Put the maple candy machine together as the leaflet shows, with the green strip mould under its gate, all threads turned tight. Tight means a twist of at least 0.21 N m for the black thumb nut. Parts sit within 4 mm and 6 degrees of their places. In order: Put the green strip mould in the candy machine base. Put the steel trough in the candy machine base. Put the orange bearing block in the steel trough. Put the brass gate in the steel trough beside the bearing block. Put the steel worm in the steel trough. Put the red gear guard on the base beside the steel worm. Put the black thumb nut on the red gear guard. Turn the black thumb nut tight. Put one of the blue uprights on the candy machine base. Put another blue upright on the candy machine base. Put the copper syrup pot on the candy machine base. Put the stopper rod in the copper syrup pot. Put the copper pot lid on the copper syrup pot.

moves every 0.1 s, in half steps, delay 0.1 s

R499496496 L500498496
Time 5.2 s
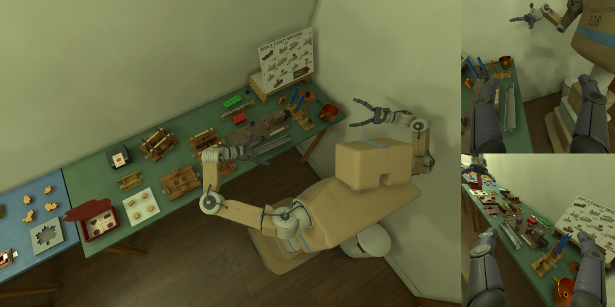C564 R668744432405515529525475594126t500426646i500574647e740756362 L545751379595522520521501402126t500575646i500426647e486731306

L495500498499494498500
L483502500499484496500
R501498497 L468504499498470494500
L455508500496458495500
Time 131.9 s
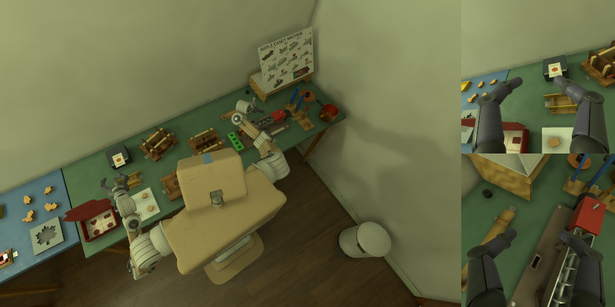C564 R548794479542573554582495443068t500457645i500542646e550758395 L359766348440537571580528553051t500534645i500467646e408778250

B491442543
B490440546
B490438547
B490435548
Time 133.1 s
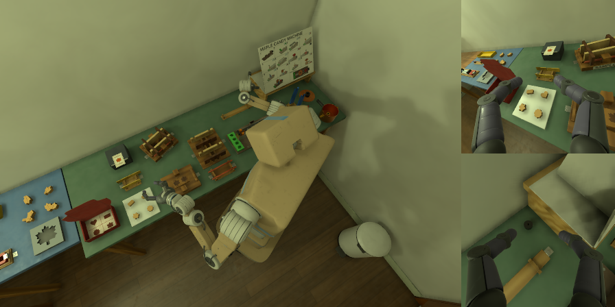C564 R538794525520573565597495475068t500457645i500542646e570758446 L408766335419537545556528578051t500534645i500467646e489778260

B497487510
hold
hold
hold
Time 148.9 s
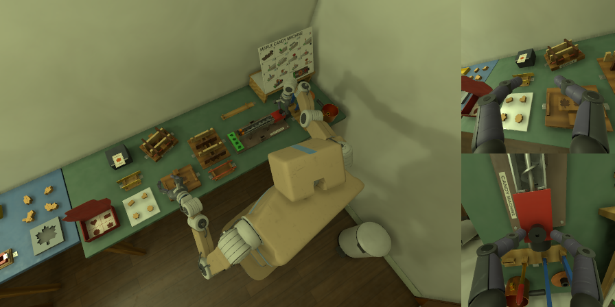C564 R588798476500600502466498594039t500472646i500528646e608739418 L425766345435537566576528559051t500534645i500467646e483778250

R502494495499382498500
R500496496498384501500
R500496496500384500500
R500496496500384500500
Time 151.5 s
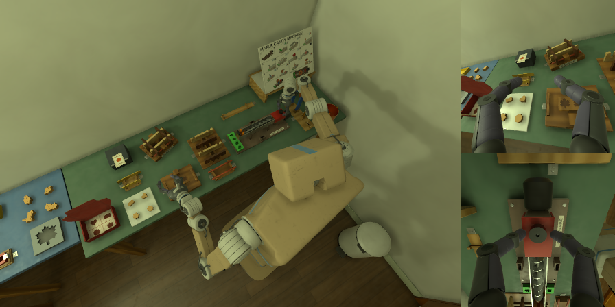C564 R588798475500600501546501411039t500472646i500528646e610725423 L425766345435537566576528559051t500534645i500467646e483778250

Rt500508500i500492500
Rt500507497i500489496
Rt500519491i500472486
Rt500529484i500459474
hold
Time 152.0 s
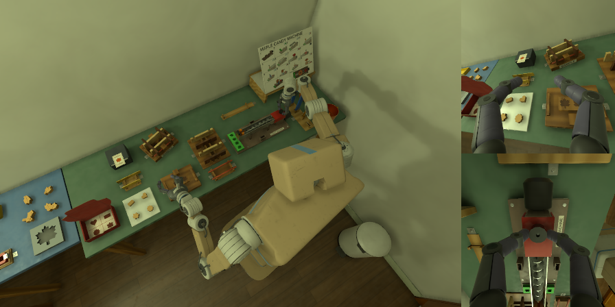C564 R588798475500600501546501411025t500479646i500520647e610725423 L425766345435537566576528559051t500534645i500467646e483778250

Rt500532484i500457474
R500494496500526500500t500531484e499510498
R500494496500572500500
R500494494501608502500
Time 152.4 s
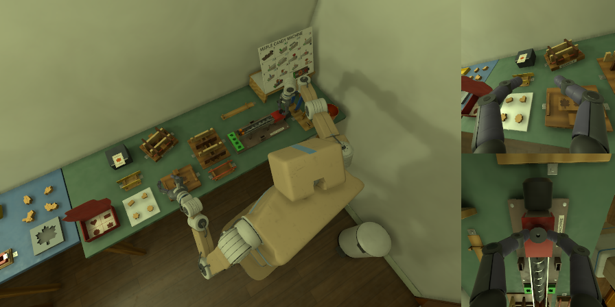C564 R588798475500600501540501408022t500480645i500519646e610726422 L425766345435537566576528559051t500534645i500467646e483778250

R500494494501622502500
R500494496501624502500
R500494494500622500500
R500494494500622500500
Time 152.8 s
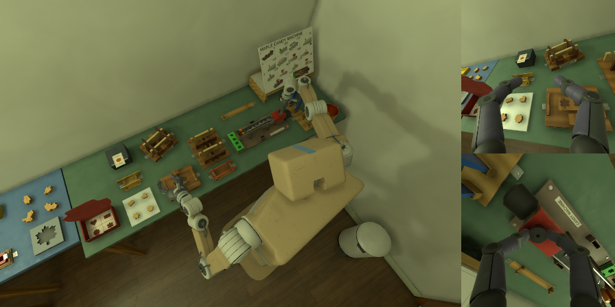C564 R588798475500600501461501408022t500481645i500519646e611728422 L425766346435537566576528559051t500534645i500467646e483778250

R500496494501624502500
R500494494501622502500
R500494494501620502500
R500496494501622502500e495520493
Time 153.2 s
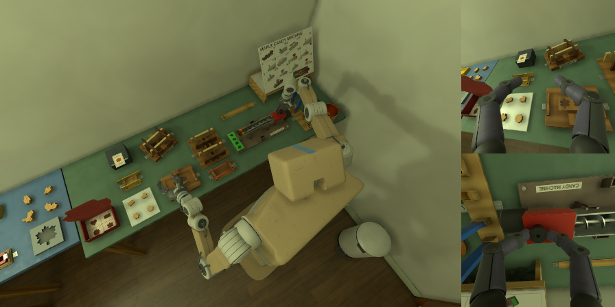C564 R588798475500600501404500471022t500480645i500519646e611729422 L425766346435537566576528559051t500534645i500467646e483778250

R500496494499622503500
R500494494499624503500
R500496494500624500500
R500496494500622500500
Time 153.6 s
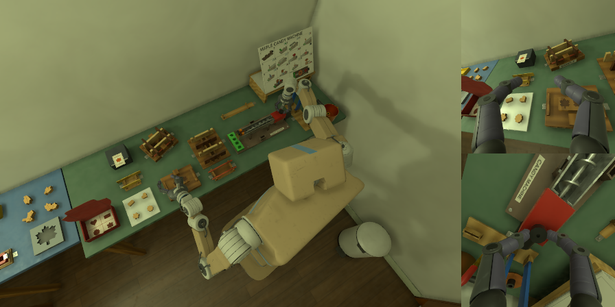C564 R588798475500600501417499555022t500481645i500519646e610733420 L425766346435537566576528559051t500534645i500467646e483778250

R500494494501620502500e486534486
R500494494501622502500
R500496494501622502500
R498496494500620500500
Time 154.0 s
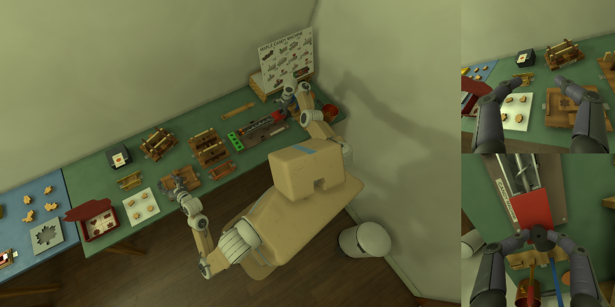C564 R588798475500600501490499600022t500481645i500520646e608740417 L425766346435537566576528559051t500534645i500467646e483778250

R499496496500622500500
R500496496500622500500
R500496496503620501500
R500496496502618499500
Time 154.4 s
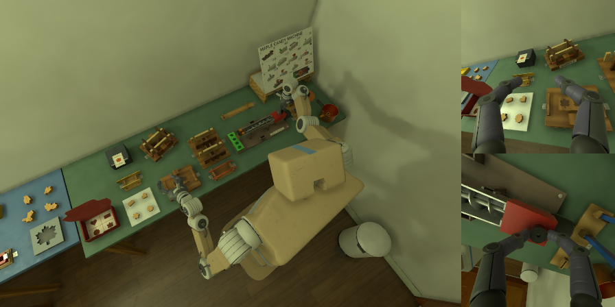C564 R588798475500600500571500571022t500481645i500520646e605747413 L425766345435537566576528559051t500534645i500467646e483778250

R500496496500620500500
R500496496500622500500
R500496496500622500500
R500496496500622500500
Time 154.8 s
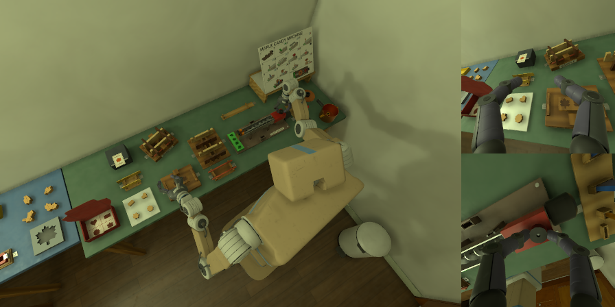C564 R588798475500600500600500503022t500481645i500519646e604751410 L425766346435537566576528559051t500534645i500467646e483778250

R500496496500620500500
R500496496502594499500
R502496495502548499500
hold
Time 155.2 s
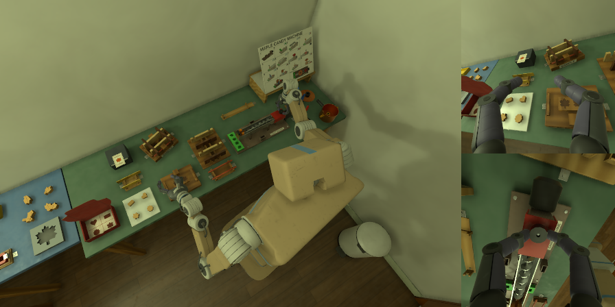C564 R587798475499600501563501422022t500481645i500519646e604752410 L425766346435537566576528559051t500534645i500467646e483778250

hold
Rt500524489i500465482
R500494496t500508497i500487496
Rt500499500i500501500
Rt500497500i500503500
R500496496t500496500i500505500
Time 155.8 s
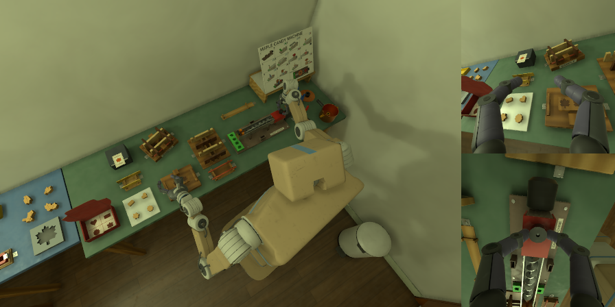C564 R588798475500600501558501418025t500479646i500520646e604753409 L425766345435537566576528559051t500534645i500467646e483778250

Rt500495500i500506500
R501496497500500500500t500495500
Rt500498500
R501496497500492500500
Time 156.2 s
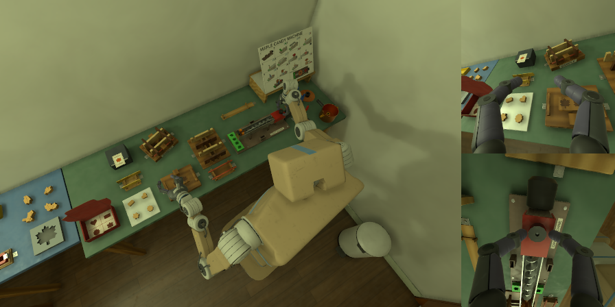C564 R587798475500600501558501419036t500473646i500526646e604753409 L425766345435537566576528559051t500534645i500467646e483778250

R501498497500452500500
R501498497501408497500
R501496497501384497500
R500496496500378500500
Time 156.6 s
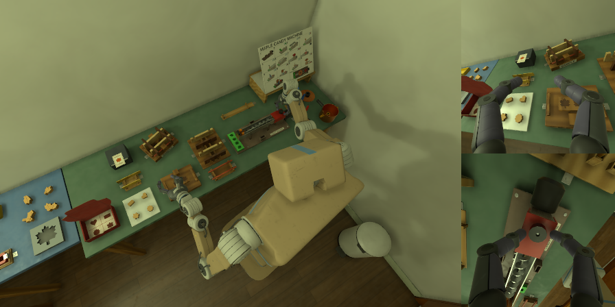C564 R588798475500600501581500442038t500473646i500527646e604752409 L425766345435537566576528559051t500534645i500467646e483778250

R500496496500378500500
R501496497500378500500
R501496497500382500500
R501496497500380500500
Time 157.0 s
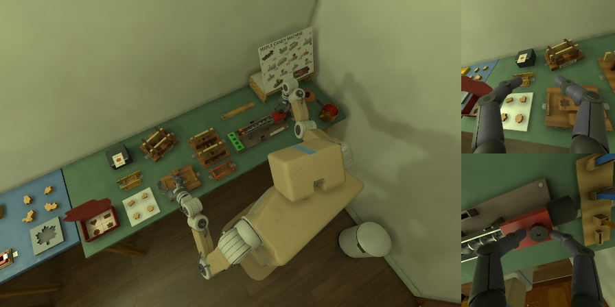C564 R588798475500600501597500526038t500473646i500527646e604752410 L425766345435537566576528559051t500534645i500467646e483778250

R501496497499380498500e507474519
R501496497499380498500
R501496497500378500500
R500496496500380500500e515464522
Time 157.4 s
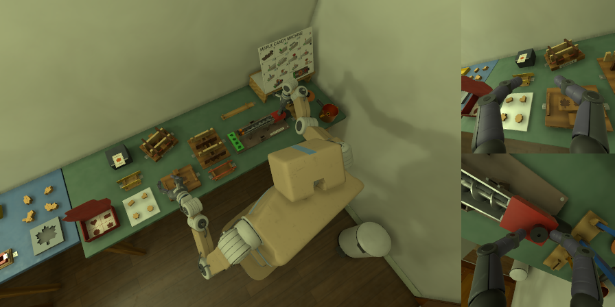C564 R588798475501600501541499591038t500473646i500527646e604747413 L425766345435537566576528559051t500534645i500467646e483778250

R500496496500378500500
R500496496500380500500
R503496497500380500500
R502496495499382498500
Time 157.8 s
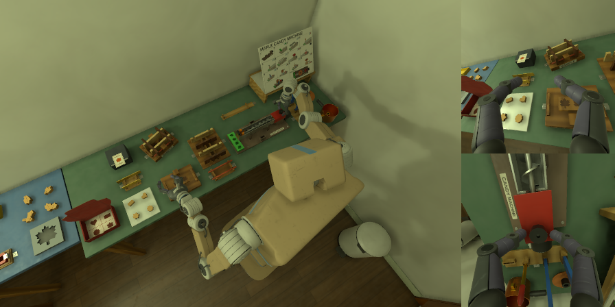C564 R587798475500600501456499590038t500473646i500527646e608740417 L425766345435537566576528559051t500534645i500467646e483778250

R500496496499380498500
R500496496500382500500
R500494496500378500500e505480507
R500494496499378498500
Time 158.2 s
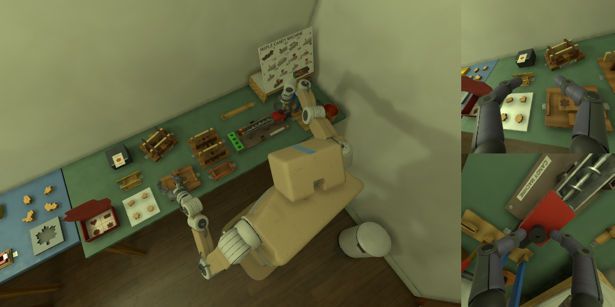C564 R588798475500600501403500525038t500473646i500527646e610734420 L425766345435537566576528559051t500534645i500467646e483778250

R500496496499380498500
R500496496500380500500
R500496496502380499500
R500496496502386499500
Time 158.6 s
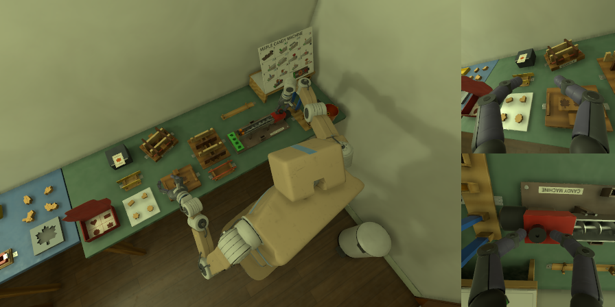C564 R588798475500600500419500441038t500473646i500527646e611730421 L425766345435537566576528559051t500534645i500467646e483778250

R500496496500426500500
R500496496500472500500
hold
hold
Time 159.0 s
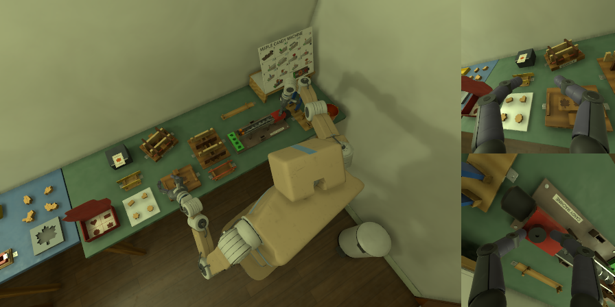C564 R588798475500600501461501408038t500473646i500527646e611728422 L425766345435537566576528559051t500534645i500467646e483778250

Rt500505500i500494500
Rt500511500i500488500
R503496497t500508500i500492500
R503496497500508500500t500506498i500489497
